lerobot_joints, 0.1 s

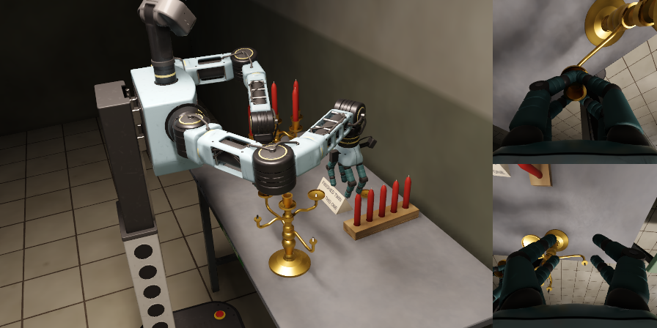R joints 91 68 -87 104 91 -94 118, 464 -323 1060, 0 0 -100, 15 -99 0, 50, tips 19 -33 131, 19 33 131, -19 33 131, -19 -33 131. L joints 95 -5 -104 100 93 -75 158, 299 -108 976, 0 1 -100, -59 -80 0, 0, tips 19 5 130, 19 -2 129, -19 -8 130, -19 9 130. Torso joints 771. Base. Camera -106 -1393 1828, 23 84 -50, 95 -30 -7
{"right_j1.pos": 90.7, "right_j2.pos": 67.5, "right_j3.pos": -86.9, "right_j4.pos": 103.9, "right_j5.pos": 91.3, "right_j6.pos": -93.6, "right_j7.pos": 117.9, "right_grip.pos": 45, "right_thumb_x.pos": 18.9, "right_thumb_y.pos": -33.5, "right_thumb_z.pos": 131.0, "right_index_x.pos": 18.6, "right_index_y.pos": 33.0, "right_index_z.pos": 130.9, "right_middle_x.pos": -18.6, "right_middle_y.pos": 33.2, "right_middle_z.pos": 131.0, "right_ring_x.pos": -18.6, "right_ring_y.pos": -33.2, "right_ring_z.pos": 131.1, "left_j1.pos": 95.3, "left_j2.pos": -5.2, "left_j3.pos": -104.3, "left_j4.pos": 99.9, "left_j5.pos": 92.8, "left_j6.pos": -74.8, "left_j7.pos": 157.5, "left_grip.pos": 0, "left_thumb_x.pos": 19.1, "left_thumb_y.pos": 5.0, "left_thumb_z.pos": 129.8, "left_index_x.pos": 18.6, "left_index_y.pos": -1.9, "left_index_z.pos": 129.4, "left_middle_x.pos": -18.6, "left_middle_y.pos": -8.1, "left_middle_z.pos": 129.7, "left_ring_x.pos": -18.6, "left_ring_y.pos": 9.1, "left_ring_z.pos": 130.0, "t1.pos": 770.9, "forward.pos": 0.0, "left.pos": 0.0, "turn_left.pos": 0.0}

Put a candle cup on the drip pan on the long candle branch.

{"right_j1.pos": 90.7, "right_j2.pos": 67.5, "right_j3.pos": -86.9, "right_j4.pos": 104.0, "right_j5.pos": 91.3, "right_j6.pos": -93.6, "right_j7.pos": 117.9, "right_grip.pos": 45, "right_thumb_x.pos": 18.9, "right_thumb_y.pos": -33.3, "right_thumb_z.pos": 131.0, "right_index_x.pos": 18.6, "right_index_y.pos": 33.8, "right_index_z.pos": 131.0, "right_middle_x.pos": -18.6, "right_middle_y.pos": 32.9, "right_middle_z.pos": 131.0, "right_ring_x.pos": -18.6, "right_ring_y.pos": -33.3, "right_ring_z.pos": 131.1, "left_j1.pos": 94.9, "left_j2.pos": -5.1, "left_j3.pos": -104.2, "left_j4.pos": 99.9, "left_j5.pos": 92.4, "left_j6.pos": -75.1, "left_j7.pos": 138.2, "left_grip.pos": 0, "left_thumb_x.pos": 18.2, "left_thumb_y.pos": -1.9, "left_thumb_z.pos": 125.9, "left_index_x.pos": 18.6, "left_index_y.pos": 9.1, "left_index_z.pos": 124.4, "left_middle_x.pos": -18.6, "left_middle_y.pos": 2.9, "left_middle_z.pos": 124.7, "left_ring_x.pos": -18.6, "left_ring_y.pos": -2.9, "left_ring_z.pos": 125.0, "t1.pos": 771.1, "forward.pos": -0.2, "left.pos": -0.3, "turn_left.pos": 0.0}
